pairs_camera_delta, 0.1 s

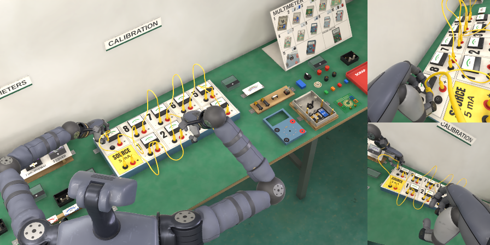R 18 46 1922, -13 69 72, -41 -70 59, 14, tips 17 27 106, 18 67 107, 6 43 74, -10 41 66, -22 39 59. L -319 65 2264, 40 60 69, -23 80 -56, 1, tips 18 -34 106, 19 -57 108, 7 -45 63, -10 -42 56, -22 -42 51. Base. Camera 1894, -6 -63 -78

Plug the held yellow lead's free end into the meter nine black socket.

R: position x=-1 y=+0 z=+0 grip=-1 thumb thumb_x=+0 thumb_y=-1 thumb_z=+0 index index_x=+0 index_y=+0 index_z=+0 middle middle_x=+0 middle_y=+0 middle_z=+0 ring ring_x=+0 ring_y=+0 ring_z=-1 little little_x=+0 little_y=+0 little_z=+0 | L: position x=+9 y=-4 z=+4 rotation rx=+0.0 ry=+0.1 rz=+0.1 grip=-1 thumb thumb_x=+1 thumb_y=-9 thumb_z=-5 index index_x=+2 index_y=+11 index_z=-7 middle middle_x=+0 middle_y=+0 middle_z=+0 ring ring_x=+0 ring_y=-1 ring_z=-1 little little_x=+1 little_y=+1 little_z=+0 | base forward=+0 left=+0 turn_left=+0.0
